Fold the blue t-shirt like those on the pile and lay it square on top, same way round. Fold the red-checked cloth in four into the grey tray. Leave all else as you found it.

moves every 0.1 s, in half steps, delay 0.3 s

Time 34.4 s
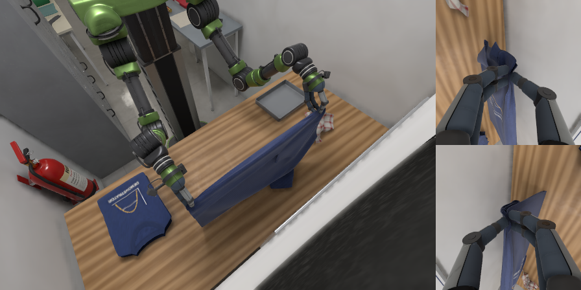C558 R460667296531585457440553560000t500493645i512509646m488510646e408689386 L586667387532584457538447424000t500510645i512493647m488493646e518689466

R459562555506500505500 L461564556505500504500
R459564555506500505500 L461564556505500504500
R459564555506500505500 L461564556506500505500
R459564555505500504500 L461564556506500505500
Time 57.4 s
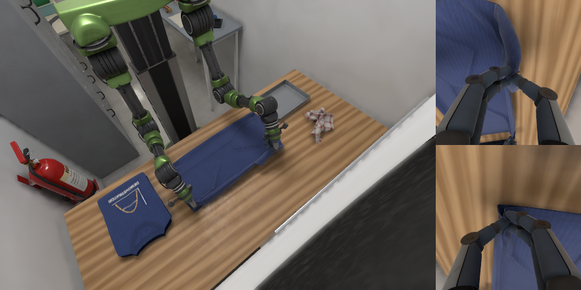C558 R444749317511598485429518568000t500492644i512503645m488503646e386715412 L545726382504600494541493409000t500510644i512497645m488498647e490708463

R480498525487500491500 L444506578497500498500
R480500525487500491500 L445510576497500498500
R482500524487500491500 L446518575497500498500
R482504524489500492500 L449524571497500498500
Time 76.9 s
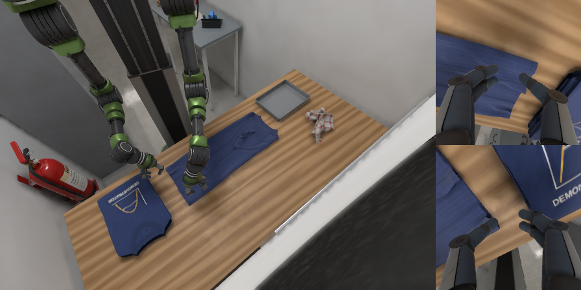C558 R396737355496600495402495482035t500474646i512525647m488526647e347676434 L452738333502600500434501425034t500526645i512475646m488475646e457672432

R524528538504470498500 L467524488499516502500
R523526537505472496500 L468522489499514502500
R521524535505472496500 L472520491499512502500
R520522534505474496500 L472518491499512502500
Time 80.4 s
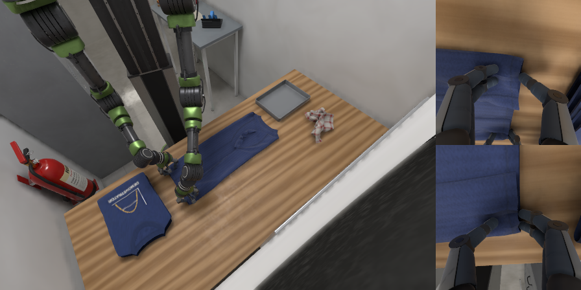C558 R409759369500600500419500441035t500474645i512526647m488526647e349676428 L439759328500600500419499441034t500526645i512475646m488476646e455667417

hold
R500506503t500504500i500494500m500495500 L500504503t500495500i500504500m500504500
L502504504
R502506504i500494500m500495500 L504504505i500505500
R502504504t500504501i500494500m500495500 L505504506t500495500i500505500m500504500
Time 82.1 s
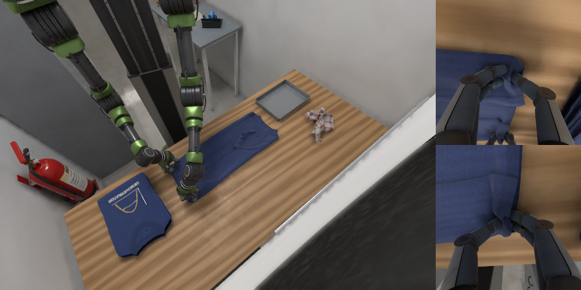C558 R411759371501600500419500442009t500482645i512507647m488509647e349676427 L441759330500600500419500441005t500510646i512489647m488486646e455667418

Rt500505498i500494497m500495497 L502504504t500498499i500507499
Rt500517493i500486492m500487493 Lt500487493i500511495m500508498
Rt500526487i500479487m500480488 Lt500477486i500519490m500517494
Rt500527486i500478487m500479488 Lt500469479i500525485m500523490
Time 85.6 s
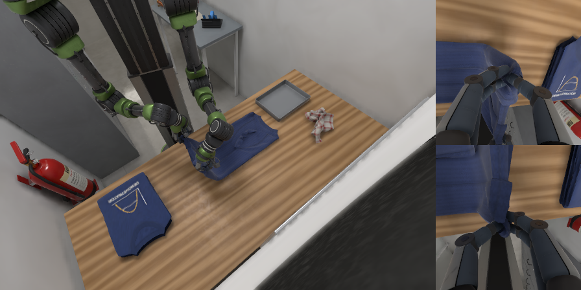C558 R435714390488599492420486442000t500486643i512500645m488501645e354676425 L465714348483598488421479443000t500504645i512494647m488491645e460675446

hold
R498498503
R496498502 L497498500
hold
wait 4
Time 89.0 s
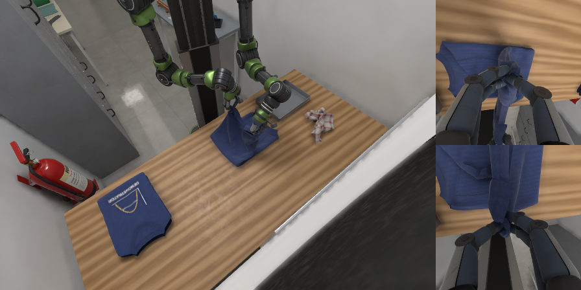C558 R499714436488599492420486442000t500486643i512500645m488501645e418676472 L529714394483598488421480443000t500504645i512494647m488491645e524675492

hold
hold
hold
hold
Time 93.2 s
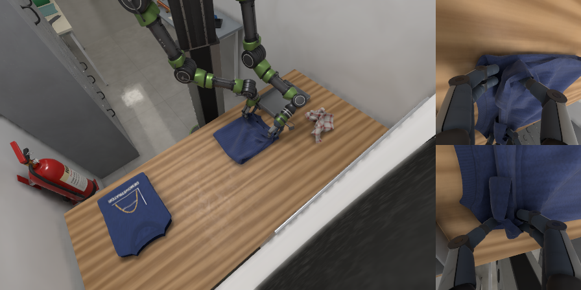C558 R527754458482598487421478443040t500470646i512526646m488528646e442672469 L558754416467592477426460446037t500528645i512473646m488473646e532675493

R507502508505500494500t500505499i500497499m500496499 L507500508507500490500t500493498i500506499m500506499
R507502508503500492500t500508498i500494499m500494499 L507500508507500490500t500489497i500509498m500509498
R508500509503500492500t500508498i500494499m500494499 L507498508507500490500t500492498i500507499m500506499
R508500509503500492500t500504500 L507498508507500490500t500506502i500495501m500496501
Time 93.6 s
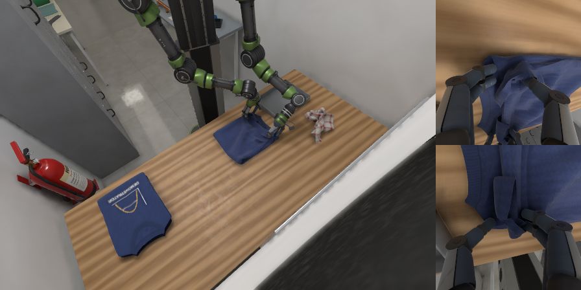C558 R529755459485598489420481442044t500469645i512530646m488530647e441672469 L559755417472594480424466445040t500529645i512472646m488472646e531675494

R510500510505500494500i500498500m500498500 L507500510506500492500
R512502511506500492500t500499501 L512500511505500494500i500494501m500494501
R513502512506500492500i500500501 L513500512505500494500
R515502513506500492500 L515500513503500492500
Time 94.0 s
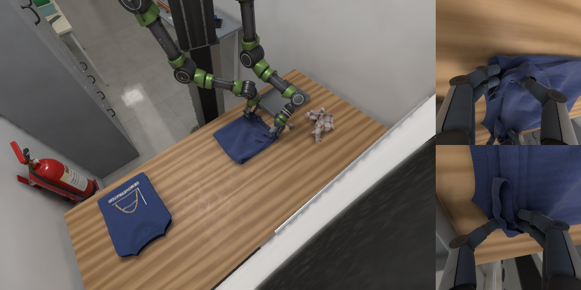C558 R531755460489599491420486442030t500477644i512524645m488524646e441672469 L561755418478596484422473443031t500524644i512476646m488476646e530675494

R515500513506500492500m500500501 L515500513503500492500
R515500513506500492500 L515500513505500494500
R515500513506500492500 L515500513505500494500
R515500513506500492500 L515500513505500494500
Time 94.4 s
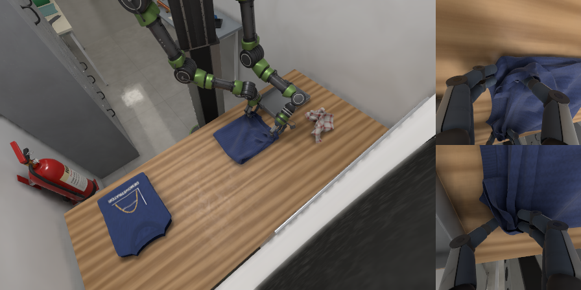C558 R533756462493600495419491442031t500476645i512524646m488524646e442672469 L563755420482597486421477443039t500529646i512473646m488472646e530675495

R515498513506500492500 L515498513
R513492512t500493501i500505500m500505500 L517492515
R513484512 L518484516499500502500
R512474511 L517476515
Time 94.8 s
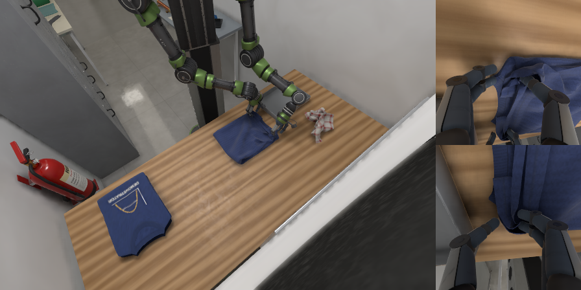C558 R536756464498600498419497442031t500476645i512524646m488524647e443671469 L566756422485598489421481442039t500529646i512473646m488472646e530675495

R508466509t500498500i500502500 L512468511498500503500
R501460506 L505464506
R493460500 L499460502499500502500
R483458493 L491458496
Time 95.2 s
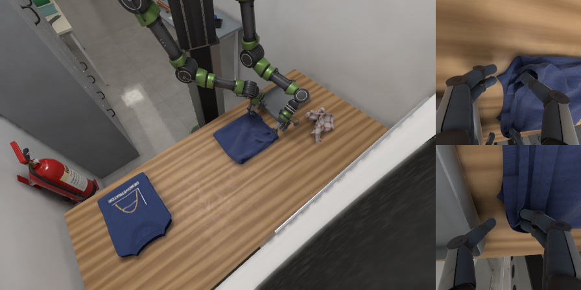C558 R539753466499600499419499441042t500470646i512529646m488529647e443671469 L569753424484598489421481442039t500529646i512473646m488472646e530675495

R476456485 L486456492
R468452479 L478452489
R463452476 L475452487
R471464482 L481462489
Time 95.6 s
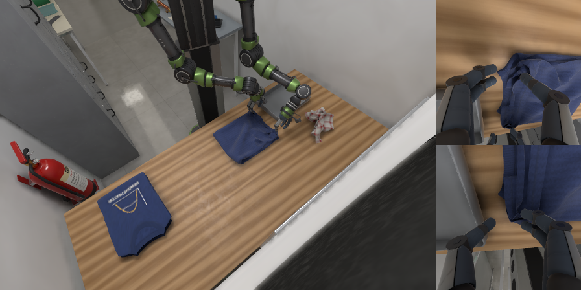C558 R538748465499600499419499441043t500469645i512529646m488529647e441672470 L570748424484598488421480442039t500529646i512473646m488472646e529675496

L488478493
hold
hold
hold
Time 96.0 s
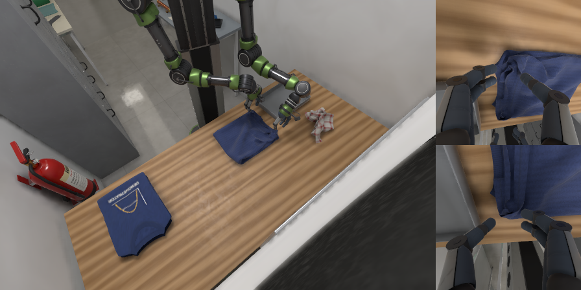C558 R533740462500600500419499441043t500469645i512529646m488529647e435674470 L566740422484598488421480442039t500529646i512473646m488472646e527676498

B500499500
B503491500
B509477500
B514464500
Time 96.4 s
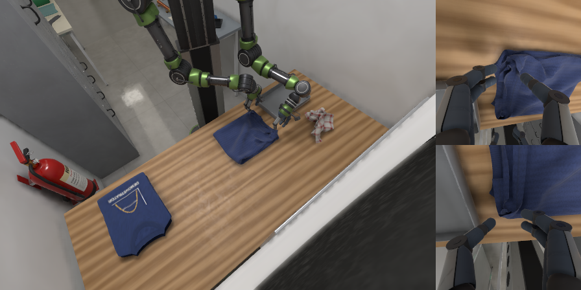C558 R533740461499600500419499441043t500469645i512529646m488529647e435674470 L566740422483598488421479442039t500529646i512473646m488472646e527676498

B517458499
B516461499
R498498499 B511471499
B505487500
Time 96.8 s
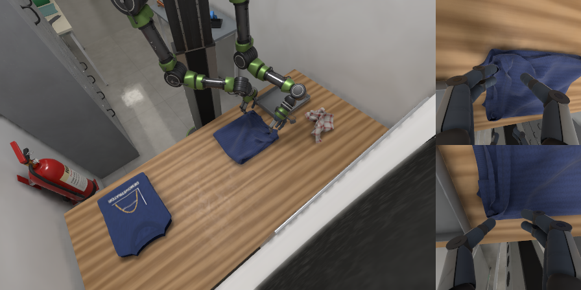C558 R524740455499600499419499441043t500469645i512529646m488529647e427674464 L557740415483598488421479442039t500529646i512473646m488472646e520676492

hold
hold
hold
hold
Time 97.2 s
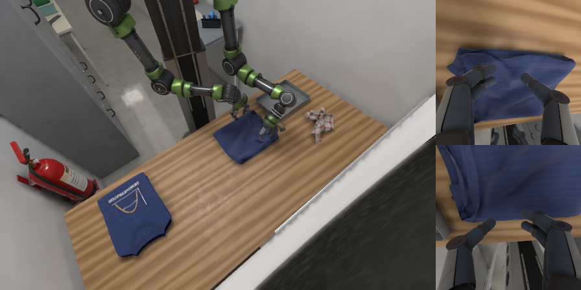C558 R512739446500600500419500442043t500469645i512529646m488529647e416674456 L546739406484598489421481443040t500529646i512473646m488472646e509676483

hold
hold
hold
hold
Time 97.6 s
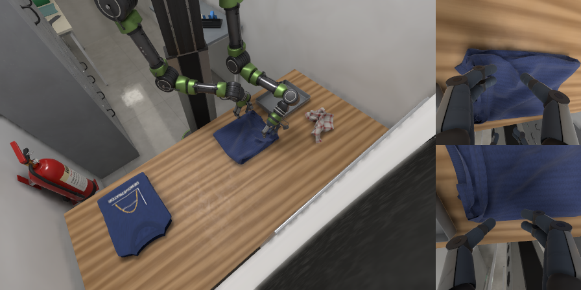C558 R516740448499600499419499441043t500469645i512529646m488529647e417674456 L549740409483598488421479443040t500529646i512473646m488472646e510676484

hold
hold
hold
hold
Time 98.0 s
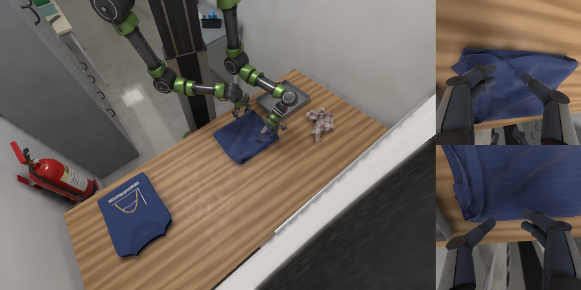C558 R515740447499600500419499442043t500469645i512529646m488529647e417674456 L548740408483598488421480443040t500529646i512473646m488472646e509676484

hold
R494500498 L498500499500506497500t500501500i500498500m500498500
R494500495 L501502496499510492500
R492502494 L502502494498516489500t500501500
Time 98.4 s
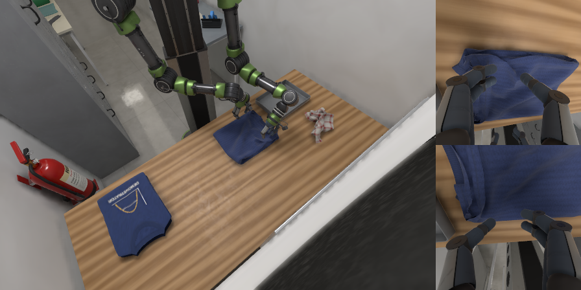C558 R515740448499600500419499442043t500469645i512529646m488529647e417674456 L548740408483598488421479443040t500529646i512473646m488472646e509676484

R490502490 L501502491498518486500
R487502491 L500502490498520486500
R485502489 L499504487498522486500
R485502489 L499504487499524484500
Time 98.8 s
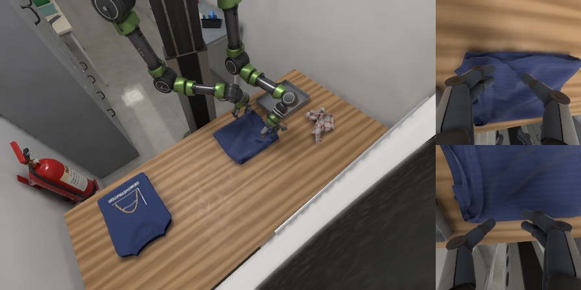C558 R514740447499600499419499442043t500469645i512529646m488529647e417674456 L549740407487598488417482448042t500530646i512471646m488471646e510675483

R487502488 L501504486497526483500
R487502488 L499504487497528483500
R485502487 L499504484497528483500
R485504487 L497504483497530483500
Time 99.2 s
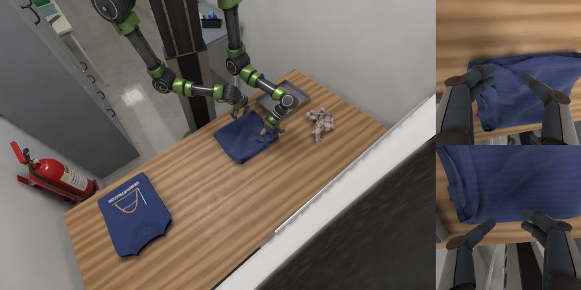C558 R512741445499600500419499442043t500469645i512529646m488529647e415674456 L549741405494599489410489459042t500530646i512471646m488470646e510675482

R483504485 L497506480497532483500
R481504486 L497504480497534483500
R481504486 L495504479497534483500
R481504486 L494504481497536483500
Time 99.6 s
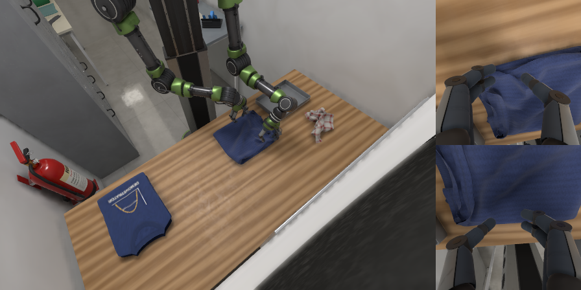C558 R510741442499600500419499442043t500469645i512529646m488529647e414674456 L549742402501599488403498474042t500530646i512471646m488470646e511675480

R481504486 L493504480497536483500
R481504486 L492504477497538483500
R481504486 L490502476496540485500
R481504486 L488502476496540485500
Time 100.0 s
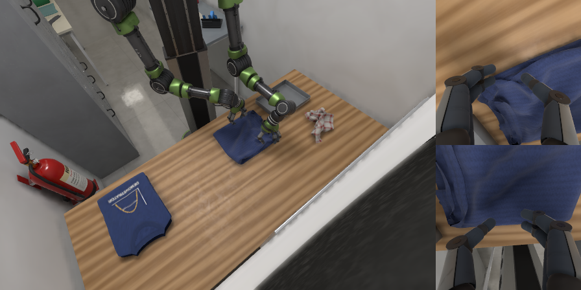C558 R507742440499600500419499442043t500469645i512529646m488529647e412675456 L549743399508599485400507494042t500530646i512471646m488470646e512675478

R479504485 L486504475499542484500
R479504485 L483504475499542484500
R479504485502500501500 L484502474499544484500
R479504485 L482502474498546486500
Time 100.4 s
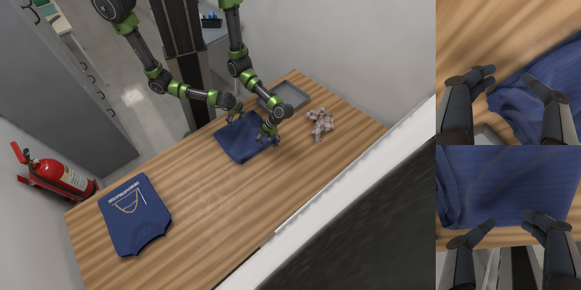C558 R505743437499600500419499442043t500469645i512529646m488529647e410675456 L548744394513597481403516516042t500530646i512471646m488470646e512674475

R478504486 L481502476499546487500
R478502486 L478502476499546487500
R478502486 L476500475499546487500
R478504486501500498500 L473502476501548488500
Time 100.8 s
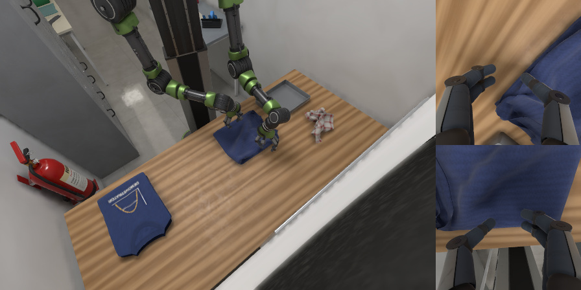C558 R501744434499600500419499442043t500469645i512529646m488529647e408675456 L546745390516596477411524539042t500530646i512471646m488470646e512674472

R478504486 L473502476501548488500
R478504486 L472502477503548490500
R478502489 L469502478503548490500
R478502489 L468500479504548491500
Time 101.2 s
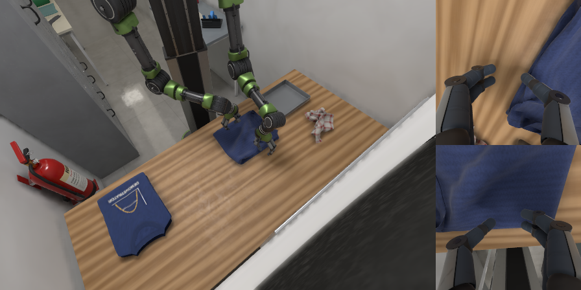C558 R498744432499600501419500442043t500469645i512529646m488529647e406675456 L542745386516595473427530561042t500530646i512471646m488470646e512673469

R478504489 L467500481504548491500
R478504489 L466502482506548492500
R478504489501500498500 L466502482506548492500
R478502489 L466502485506548492500
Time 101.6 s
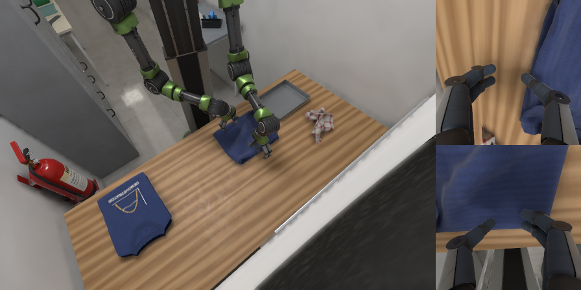C558 R495745430500600501419500441043t500469645i512529646m488529647e404676456 L537746382513595470448532579042t500530646i512471646m488470646e511672465

R478502489 L465502487508548493500
R478502489 L465500490508548493500
R477502491 L463500490509546494500
R479502492500500497500 L464500491509546494500
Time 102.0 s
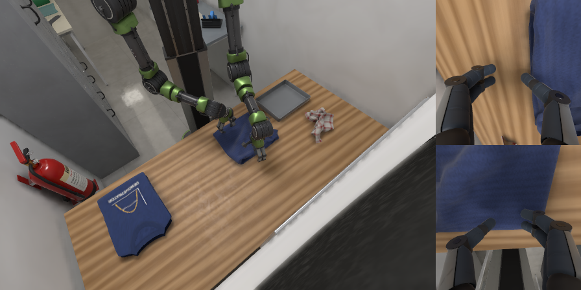C558 R492746428500600502419501442043t500469645i512529646m488529647e402676457 L533746379510595470470531590042t500530646i512471646m488470646e510671461

R480502493 L464502491509546494500
R481502491 L465502494509544494500
R480502493 L466500495509542494500
R480502493501500498500 L467500498511542495500
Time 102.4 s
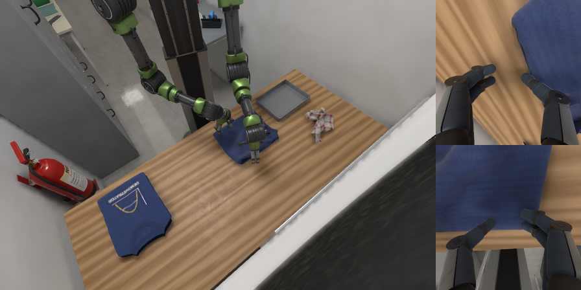C558 R488746426501600502419502441043t500469645i512529646m488529647e400676458 L526747377505596473499527596042t500530646i512471646m488470646e508670458

R482502494 L468500499511542495500
R482502494 L468500499512540497500
R482502494 L470500500514538495500
R484502495 L472500502514536495500
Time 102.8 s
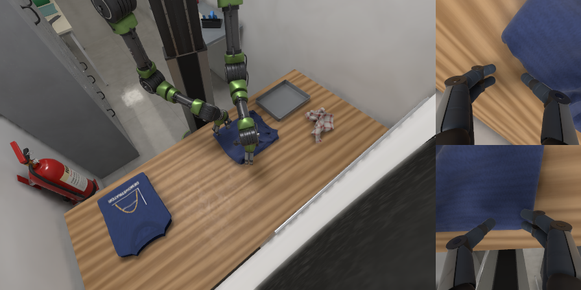C558 R485747424502600502419503441043t500469645i512529646m488529647e398676459 L521747376502598478524521595042t500530646i512471646m488470646e506669455

R484502495501500498500 L473500503512536494500
R484500495 L473500503511534495500
R485500497 L475498504512534497500
R485500497 L475498504512532497500
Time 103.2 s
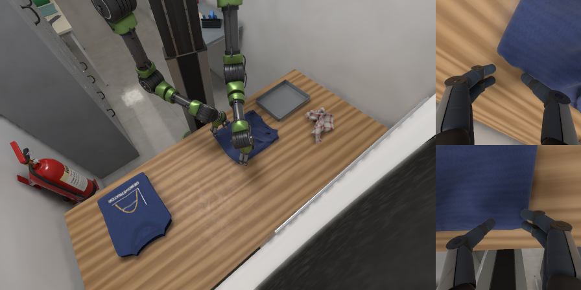C558 R482747423502600502419503441043t500469645i512529646m488529647e397676460 L516748376500599485544513589042t500530646i512471646m488470646e504668452

R487502498 L478498503512530497500
R487502498500500497500 L479498505511528495500
R487500498 L481498506511526495500
R488500496 L481498506511526495500
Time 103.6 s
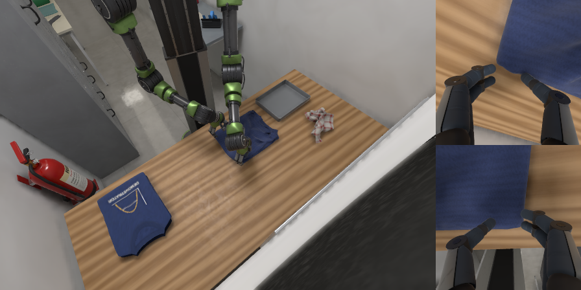C558 R480747422503600503419504442043t500469645i512529646m488529647e396676461 L512748376500600492560506579042t500530646i512471646m488470646e502667450

R490500497 L482500504511524495500
R490500497 L485500504511522495500
R490500500 L486498505510520497500
L491498506
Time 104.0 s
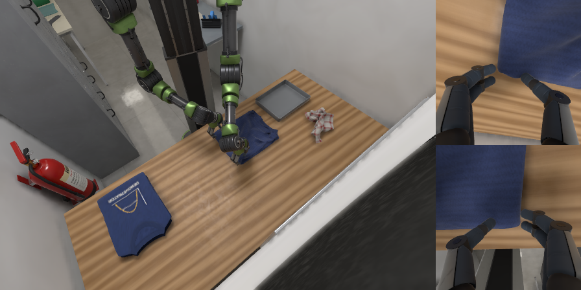C558 R478748422504600503419505442043t500469645i512529646m488529647e394676462 L509748377502600498572500569042t500530646i512471646m488470646e500666449

L495498504
hold
hold
hold
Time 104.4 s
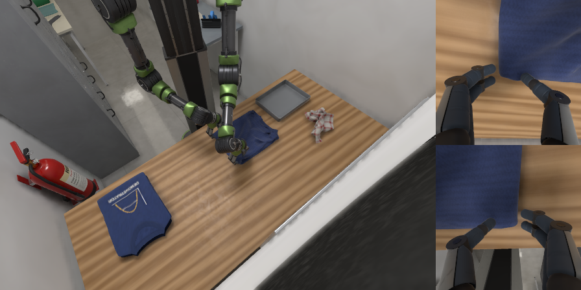C558 R477748421504600503419505442043t500469645i512529646m488529647e394676462 L507748378504600503578495562042t500530646i512471646m488470646e498665447

hold
hold
R502500501
L500500503
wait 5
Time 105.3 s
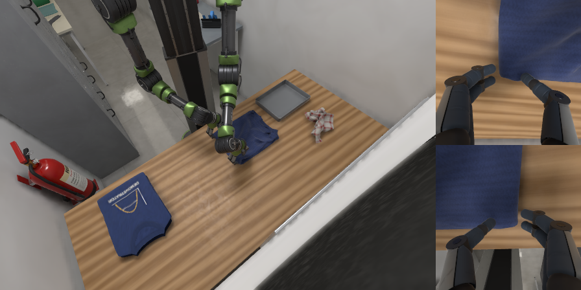C558 R477748421504600503419505442043t500469645i512529646m488529647e394676462 L507748378504600503579495561042t500530646i512471646m488470646e498665447

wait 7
R500508503 L500508503501500498500
R499520504 L500520503
R499532504 L500532503
R499538504501500498500 L502538501
R499540504 L502538501
R499534504 L502534501
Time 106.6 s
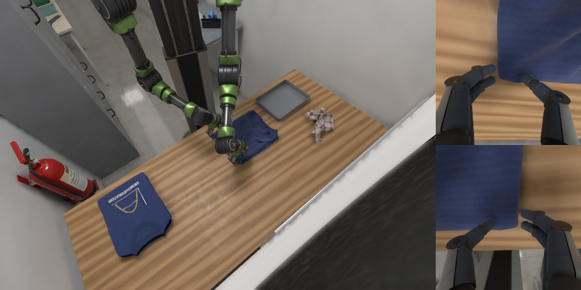C558 R477750422504600503419505442043t500469645i512529646m488529647e394676462 L507750378504600504579494561042t500530646i512471646m488470646e498665446

R499524502 L500522503
hold
R499504502
hold
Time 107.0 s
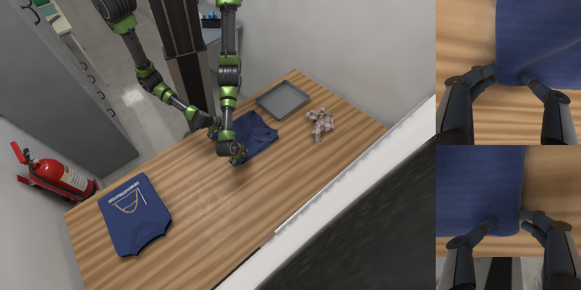C558 R477756422505600504419506442043t500469645i512529646m488529647e395676461 L507756378505600504579494561042t500530646i512471646m488470646e498663442

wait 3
R500502503 L500500500t500501500
R500504503 L500502500
R500506503 L500504503
R500506500 L500506503
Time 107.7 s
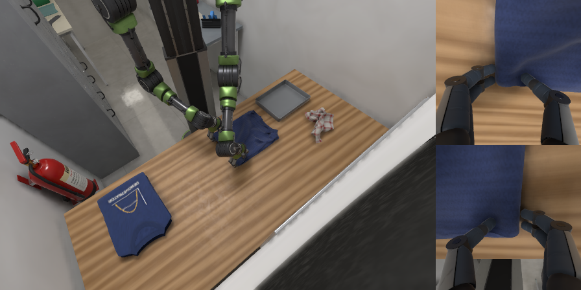C558 R477757422505600503419506442043t500469645i512529646m488529647e395676461 L507757378504600504579494561042t500530646i512471646m488470646e498662442

R500506500
L500504500
R500504503
L500504503
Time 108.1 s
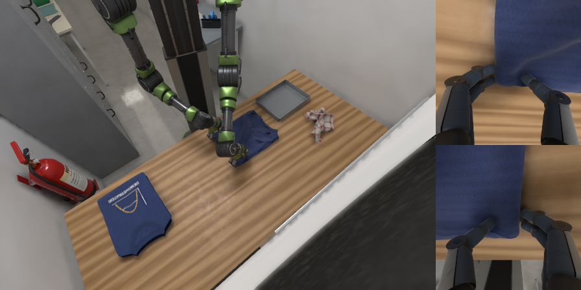C558 R477758422505600503419506442043t500470645i512529646m488529647e395676461 L507758378505600504579494561043t500531646i512471646m488470646e498662441

hold
L500502503t500499500
hold
hold
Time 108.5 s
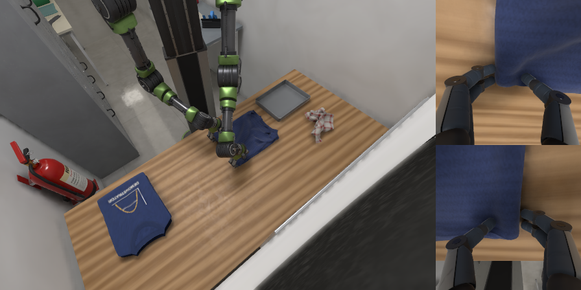C558 R477758422505600503419506442043t500470645i512529646m488529647e396676461 L507758378505600504579494562043t500531645i512471646m488470646e497661440

Rt500504500i500495500m500495500 Lt500495500i500505500m500505500
R499502504 L502504504
R501502506t500505500m500495500 L504504505t500495500
R502504507t500505500i500495500m500495500 L504504505t500495500i500505500m500505500
R504504505m500495500 L504504505t500495500i500505500m500505500
R504504505t500505500i500495500m500495500 L505504506t500495500i500505500m500505500
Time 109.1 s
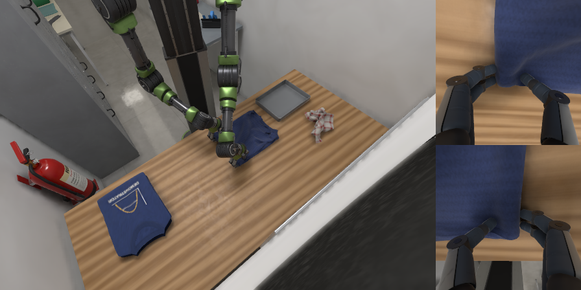C558 R477758422505600504419506442038t500471645i512526646m488526647e396676461 L508758378505600504579494562038t500529645i512474646m488473646e498661440

R504504505i500495500m500495500 L505506506t500501500i500505500m500505500
R504506505t500505500i500495500m500494500 L505506506t500501500i500505500m500505500
R504506505t500505500i500495500m500494500 L505504506i500506500m500505500
Rt500502500i500495500m500494500 L507504508i500506500m500505500
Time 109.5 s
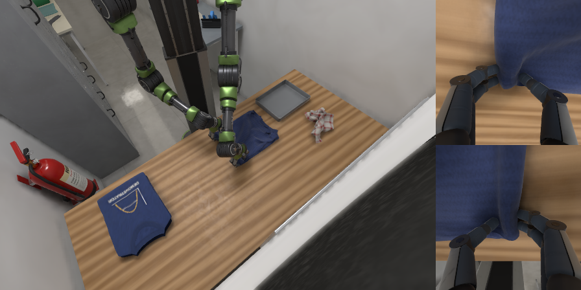C558 R478758423505600503419506442029t500475645i512522647m488521647e396676460 L508758378505600504579494562031t500526646i512477647m488478647e498661440

R502506507t500499500i500494500m500493500 L507504508i500506500m500505500
R502504507t500499500i500494500m500493500 L507504508i500507499m500506499
R504504508i500494499m500493499 L507506508i500507499m500506499
R505506506i500493499m500493499 L509506509i500507500m500505500
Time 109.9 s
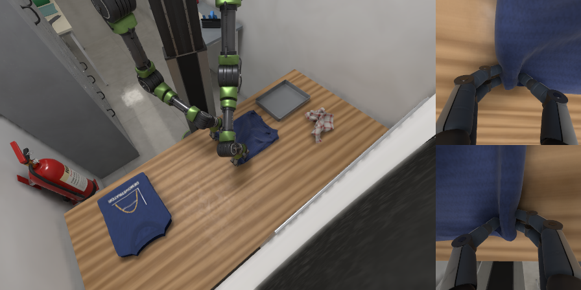C558 R479758423505600504419506442023t500477646i512518647m488516647e396676460 L509759379505600504579494561026t500526645i512482647m488482647e498662441

R505506506m500493499 Lm500505500
Ri500495500m500493499 Li500506499m500505500
R501504506i500495500m500493499 L505506506i500508499m500506500
Ri500495500m500493499 Lm500506499
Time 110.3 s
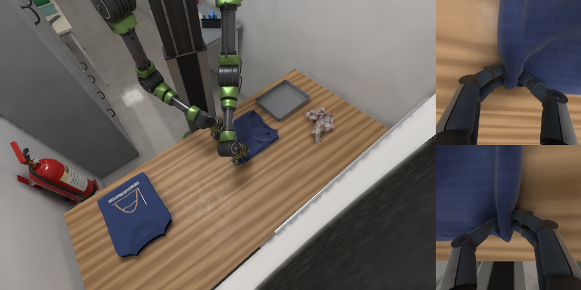C558 R479758424505600503419506442017t500477645i512512647m488510647e396676460 L509759379505600504579494561020t500525645i512488647m488488647e498662442

Ri500494500m500493499 Li500507499m500507499
Ri500494499 Li500507499m500507499
Ri500493499
Rt500510497i500492496m500490495 Lt500492498i500508496m500507497
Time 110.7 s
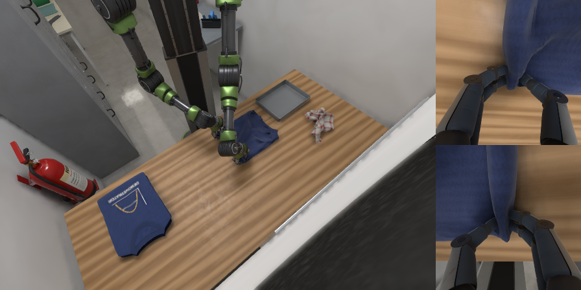C558 R480758424505600503419506442013t500477645i512508647m488506648e397676460 L510759379505600504579494561016t500526645i512493648m488492647e499663442

Rt500521492i500484491m500482490 Lt500480493i500517491m500515492
Rt500531485i500477486m500475485 Lt500470487i500523486m500522487
Li500523486m500521487
Rt500528487
